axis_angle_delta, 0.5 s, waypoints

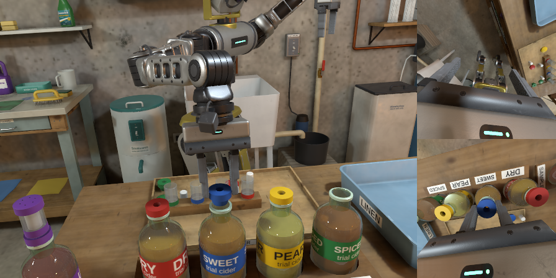R 439 -647 229, 13 -15 -98, -74 -67 0, 40. L 382 128 427, 0 0 -100, 0 -100 0, 110. Base. Camera 717 -1050 529, -55 74 -38, 82 57 -5

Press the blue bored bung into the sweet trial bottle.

right position: 0.0 0.0 -2.6; rotation: -0.25 -0.97 0.05 0.1; gripper: 2.4
left position: 0.0 0.1 0.0
base: -0.1 0.0 0.0
